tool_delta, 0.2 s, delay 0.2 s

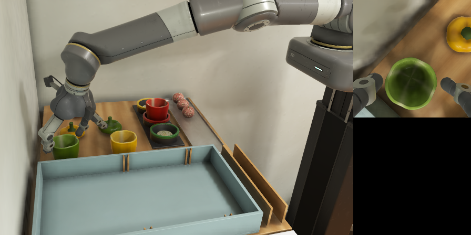R -276 517 853, -28 94 19, 55 0 84, 86, tips 0 -56 176, 30 120 161, 0 54 178, -30 122 159. Camera 596, 3 45 89, 100 -7 0

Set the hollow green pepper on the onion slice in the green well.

R496500512500500500489t500506500i500504497m500493500r500502498
